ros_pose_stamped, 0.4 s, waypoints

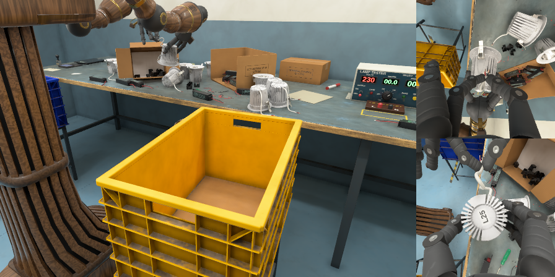R 668 -31 988, -9 71 -70, 99 15 2, 72, tips 0 -46 145, 23 36 147, 0 43 147, -23 40 146. L 656 48 1038, 10 -48 -87, 98 19 0, 0, tips 0 9 144, 23 -88 141, 0 -6 146, -23 -88 141. Camera -513 -957 1172, 78 47 -42, 51 -86 0
right_pose: {position: {x: 0.6680, y: -0.0310, z: 0.9880}, orientation: {x: -0.596, y: -0.704, z: -0.259, w: 0.286}}
right_gripper: {position: 0.0721}
right_thumb: {thumb_x: 0.0000, thumb_y: -0.0464, thumb_z: 0.1446}
right_index: {index_x: 0.0230, index_y: 0.0364, index_z: 0.1466}
right_middle: {middle_x: 0.0000, middle_y: 0.0434, middle_z: 0.1467}
right_ring: {ring_x: -0.0230, ring_y: 0.0405, ring_z: 0.1465}
left_pose: {position: {x: 0.6557, y: 0.0476, z: 1.0380}, orientation: {x: 0.614, y: 0.748, z: -0.159, w: 0.195}}
left_gripper: {position: 0.0000}
left_thumb: {thumb_x: 0.0000, thumb_y: 0.0089, thumb_z: 0.1441}
left_index: {index_x: 0.0230, index_y: -0.0877, index_z: 0.1409}
left_middle: {middle_x: 0.0000, middle_y: -0.0064, middle_z: 0.1463}
left_ring: {ring_x: -0.0230, ring_y: -0.0877, ring_z: 0.1409}

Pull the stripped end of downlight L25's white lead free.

right_pose: {position: {x: 0.6476, y: -0.0154, z: 0.9266}, orientation: {x: -0.553, y: -0.665, z: -0.357, w: 0.352}}
right_gripper: {position: 0.0573}
right_thumb: {thumb_x: 0.0000, thumb_y: -0.0179, thumb_z: 0.1397}
right_index: {index_x: 0.0230, index_y: 0.0196, index_z: 0.1437}
right_middle: {middle_x: 0.0000, middle_y: 0.0276, middle_z: 0.1453}
right_ring: {ring_x: -0.0230, ring_y: 0.0250, ring_z: 0.1444}
left_pose: {position: {x: 0.6444, y: 0.0355, z: 1.0536}, orientation: {x: 0.596, y: 0.743, z: -0.185, w: 0.244}}
left_thumb: {thumb_x: 0.0000, thumb_y: -0.0203, thumb_z: 0.1257}
left_index: {index_x: 0.0230, index_y: -0.0885, index_z: 0.1402}
left_middle: {middle_x: 0.0000, middle_y: 0.0361, middle_z: 0.1127}
left_ring: {ring_x: -0.0230, ring_y: -0.0885, ring_z: 0.1402}
